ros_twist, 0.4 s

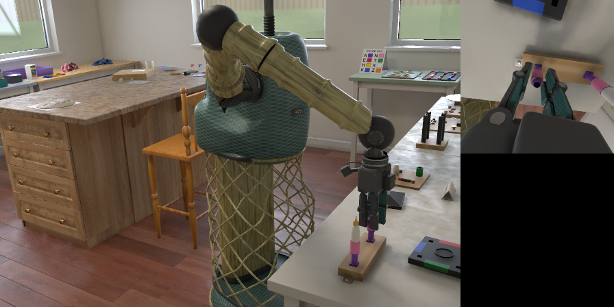R 779 -320 88, 0 0 -100, 18 -98 0, 29. Base. Camera 1441 -1271 655, -76 57 -32, 62 79 -5

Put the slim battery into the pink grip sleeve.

twist: {linear: {x: 0.000, y: -0.002, z: 0.022}, angular: {x: 0.00, y: 0.00, z: -0.01}}
gripper: {position: 0.030}
cmd_vel: {linear: {x: 0.000, y: 0.000}, angular: {z: 0.000}}
